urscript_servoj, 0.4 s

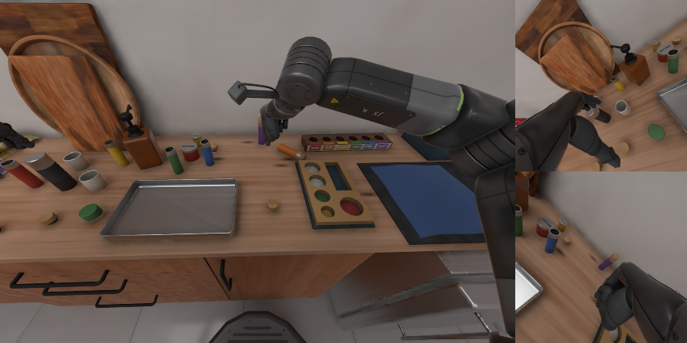R joints 111 27 -83 100 -108 82 -119, 534 -30 139, 0 0 -100, 97 23 0, 0, tips 22 44 81, 18 48 125, 6 43 74, -10 40 67, -22 38 60. L joints 98 92 -55 104 86 -90 20, 401 510 188, 0 0 -100, -99 -16 0, 96, tips 15 12 123, 21 -106 124, 4 -106 125, -13 -107 122, -28 -104 102. Torso joints 206. Base. Head 0 37. Camera 144 2 412, 71 0 -70, 0 -100 0
servoj([1.9456, 0.4653, -1.4524, 1.7392, -1.8814, 1.4324, -2.0794]) # right
rq_move(255) # right
set_thumb([0.022, 0.044, 0.081]) # right
set_index([0.018, 0.048, 0.125]) # right
set_middle([0.006, 0.043, 0.074]) # right
set_ring([-0.010, 0.040, 0.067]) # right
set_little([-0.022, 0.038, 0.060]) # right
servoj([1.7086, 1.6074, -0.9525, 1.8173, 1.4927, -1.5756, 0.3462]) # left
rq_move(0) # left
set_thumb([0.015, 0.012, 0.123]) # left
set_index([0.021, -0.106, 0.124]) # left
set_middle([0.004, -0.106, 0.125]) # left
set_ring([-0.013, -0.107, 0.122]) # left
set_little([-0.028, -0.104, 0.102]) # left
set_torso([0.206])
set_base([0.000, 0.000, 0.0000])
set_head([0.0000, 0.6498])

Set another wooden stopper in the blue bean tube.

servoj([1.9397, 0.5339, -1.4439, 1.9574, -1.8755, 1.4671, -1.9654]) # right
set_ring([-0.010, 0.040, 0.066]) # right
set_little([-0.022, 0.039, 0.060]) # right
servoj([1.7446, 1.7507, -1.0981, 1.7361, 1.5267, -1.4518, 0.1903]) # left
set_base([0.000, 0.000, 0.0001])
